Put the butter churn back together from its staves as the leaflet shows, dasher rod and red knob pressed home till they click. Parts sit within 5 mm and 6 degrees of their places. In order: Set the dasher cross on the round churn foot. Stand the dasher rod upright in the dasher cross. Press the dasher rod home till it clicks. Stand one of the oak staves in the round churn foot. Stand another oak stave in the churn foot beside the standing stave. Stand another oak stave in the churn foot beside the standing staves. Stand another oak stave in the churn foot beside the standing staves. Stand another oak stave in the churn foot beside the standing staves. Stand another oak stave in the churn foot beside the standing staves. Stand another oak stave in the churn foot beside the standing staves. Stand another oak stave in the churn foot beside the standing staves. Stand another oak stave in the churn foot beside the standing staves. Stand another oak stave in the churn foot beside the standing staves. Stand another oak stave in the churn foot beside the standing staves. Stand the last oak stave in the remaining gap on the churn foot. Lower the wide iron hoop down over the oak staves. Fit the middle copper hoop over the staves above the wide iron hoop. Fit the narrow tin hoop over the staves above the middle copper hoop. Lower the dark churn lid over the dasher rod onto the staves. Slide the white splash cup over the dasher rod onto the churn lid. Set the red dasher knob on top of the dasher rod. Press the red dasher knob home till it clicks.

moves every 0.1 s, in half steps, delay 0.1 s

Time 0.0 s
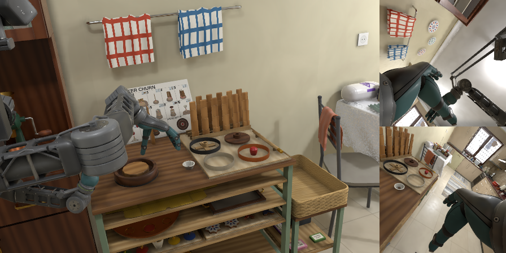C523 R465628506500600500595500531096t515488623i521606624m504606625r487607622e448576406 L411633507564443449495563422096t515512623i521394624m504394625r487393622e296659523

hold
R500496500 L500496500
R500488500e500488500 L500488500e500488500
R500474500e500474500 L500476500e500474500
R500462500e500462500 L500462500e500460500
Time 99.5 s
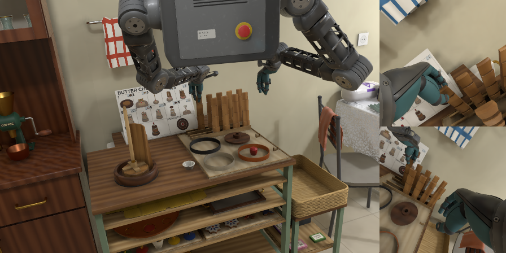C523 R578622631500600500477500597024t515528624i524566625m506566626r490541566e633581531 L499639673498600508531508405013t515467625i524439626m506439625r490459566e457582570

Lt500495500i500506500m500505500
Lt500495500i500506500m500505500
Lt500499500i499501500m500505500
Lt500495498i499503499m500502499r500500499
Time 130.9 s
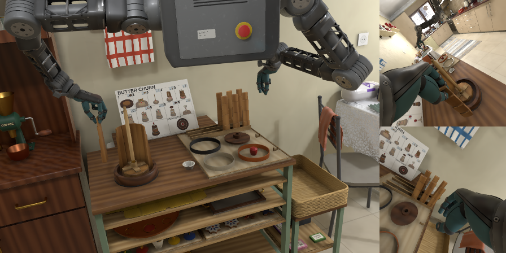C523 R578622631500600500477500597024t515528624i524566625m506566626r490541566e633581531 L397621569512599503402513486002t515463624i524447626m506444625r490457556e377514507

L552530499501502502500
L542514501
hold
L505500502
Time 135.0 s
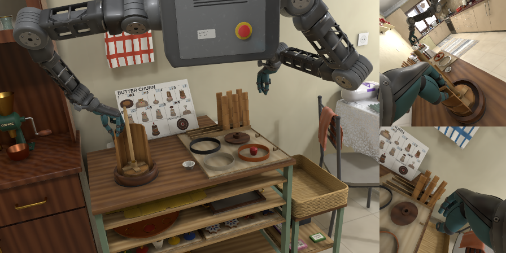C523 R578622631500600500477500597024t515528624i524566625m506566626r490541566e633581531 L412638571511599499401511487003t515464624i525448626m506444625r490457556e376523518

Lt500503500i501497500m500497500
Lt500504500i501495500m500495500
Lt500509500i501485500m500491500r500502504
Lt500505499i499489499m500493500r500503506
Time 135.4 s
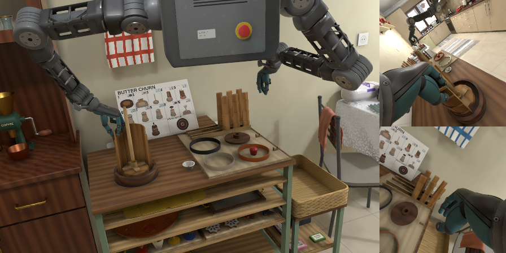C523 R578622631500600500477500597024t515528624i524566625m506566626r490541566e633581531 L412637571511599499401511487009t515467624i525444626m507441625r490457556e376523518

Lt500502499r500503507
Li499499500r500501506
R500492500 L500492500t500500501i499500500
R500474500 L500468500t500500501r500499502
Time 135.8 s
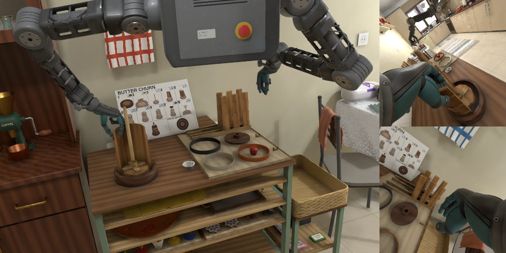C523 R578622631500600500477500597024t515528624i524566625m506566626r490541566e633581531 L412637571511599499401511487023t515472624i524434625m507434625r490461563e376523518

R500454500 L494446501r500499501
R501434502 L477436502
R501430502 L467428499501500502500r500500501
R501438502 L473414499500500504500
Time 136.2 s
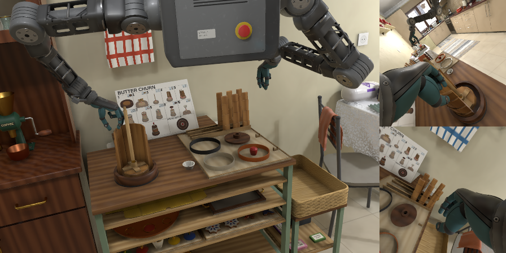C523 R578614631500600500477500597024t515528624i524566625m506566626r490541566e635579532 L410628571511599499401510487023t515472625i524434625m507434625r490460566e376518513

R499458498 L485398500500500509500
R500478500 L495388502500500511500
L500392500500500511500
L502412499501500508500
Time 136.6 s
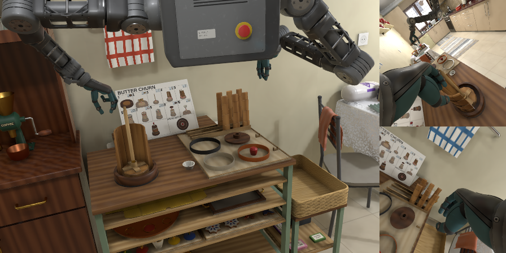C523 R578605631500600500477499597024t515528624i524566625m506566626r490541566e636578535 L406609571505600500401505487023t515472625i524434625m507434625r490460566e378508502

L503442501500500504500
L501472502
hold
hold
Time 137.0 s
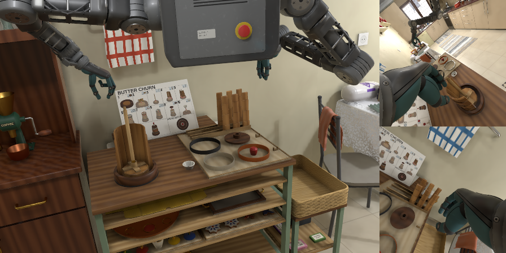C523 R578605631500600500477500597024t515528624i524566625m506566626r490541566e636578535 L406596571500600500401500488023t515472625i524434625m507434625r490460566e381503496

hold
B500498501
B502491505
B506480512
B509467519
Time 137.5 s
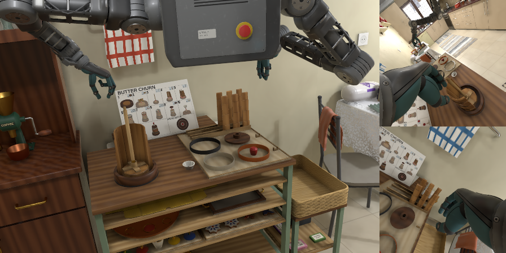C523 R579605631500600500477500597024t515528624i524566625m506566626r490541566e637578536 L407596571500600500401500487023t515472625i524434625m507434625r490460566e382503495

B511455526
B513445531
B515438535
B514434537
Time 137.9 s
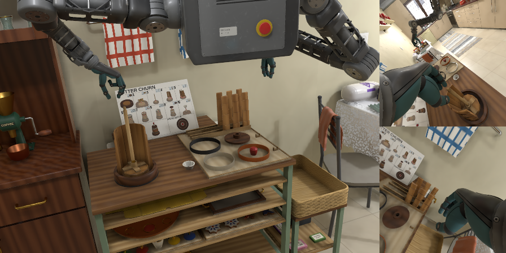C523 R587605640500600500470500595024t515528624i524566625m506566626r490541566e652578549 L419596568500600500402500480023t515472625i524434625m507434625r490460566e399503491

B512432538
B509433538
B507437536
B505443532
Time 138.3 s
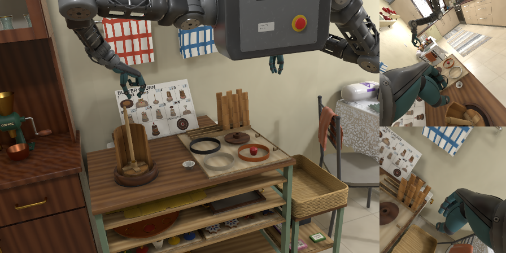C523 R600605654500600500460500592024t515528624i524566625m506566626r490541566e674578570 L441596565500600500405500470023t515472625i524434625m507434625r490460566e429503486

B504452527
B502463521
B501475514
B500488507
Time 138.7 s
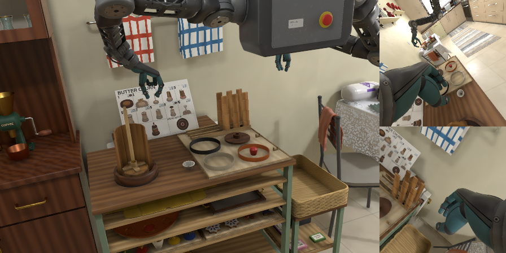C523 R610605663500600500453500588024t515528624i524566625m506566626r490541566e690578586 L458596562500600500407500463023t515472625i524434625m507434625r490460566e452503482

hold
hold
hold
hold
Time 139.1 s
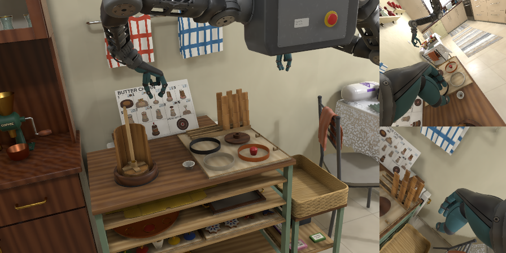C523 R611605664500600500452500588024t515528624i524566625m506566626r490541566e692578588 L461596561500600500408500462023t515472625i524434625m507434625r490460566e456503481

hold
hold
R500502500 L500502500
R500514500e500514500 L500514500e500514500
R500532500e500532500 L500532500e500532500
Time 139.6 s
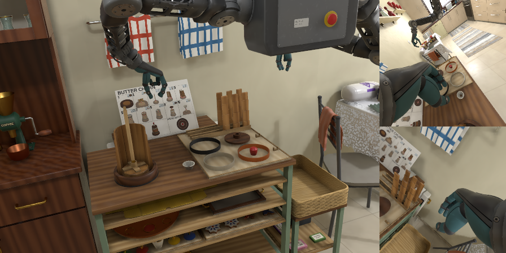C523 R611605664500600500452500588024t515528624i524566625m506566626r490541566e692578588 L461596561500600500408500462023t515472625i524434625m507434625r490460566e456503481

R500548500e500546500 L500548500e500546500
R500554500e499548498 L500554500e499548503
R500556500e500548496 L500554500e497548503
R499548498e501546497 L500548500e500546500
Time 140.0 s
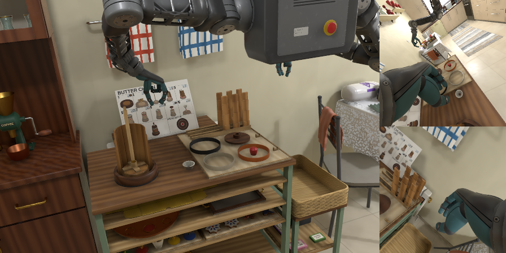C523 R611613665500600500452500588024t515528624i524566625m506566626r490541566e692585587 L461605561500600500408500462023t515472625i524434625m507434625r490460566e456511482

R500540500e500544500 L500542500e501544497
R500528500e500540504 L500530500e504540494
Re502524504
R500504500
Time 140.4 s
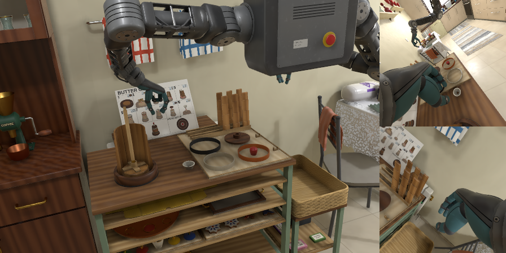C523 R611622664500600500452500588024t515528624i524566625m506566626r490541566e692594587 L461613561500600500408500462023t515472625i524434625m507434625r490460566e456520482

hold
hold
hold
L502502504500498500500
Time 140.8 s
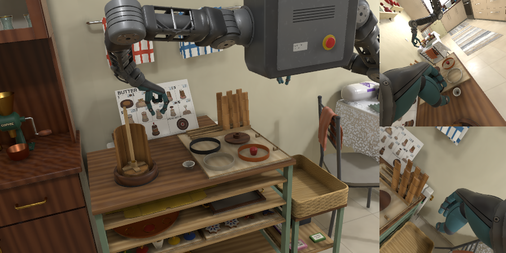C523 R611623664500600500452500588024t515528624i524566625m506566626r490541566e692595588 L461613561500600500408500462023t515472625i524434625m507434625r490460566e456521481

R500500500 L513504520500492500500
L529504542502484499500
L547508567502474499500
L558510588501464497500
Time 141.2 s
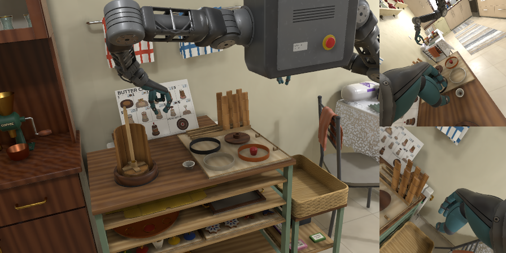C523 R611623664500600500452500588024t515528624i524566625m506566626r490541566e692595588 L463614565500600500410500457023t515472625i524434625m507434625r490460566e455522482

L568512599501460497500
L570510605504458498500
L567510597504460498500
L563508590504464498500
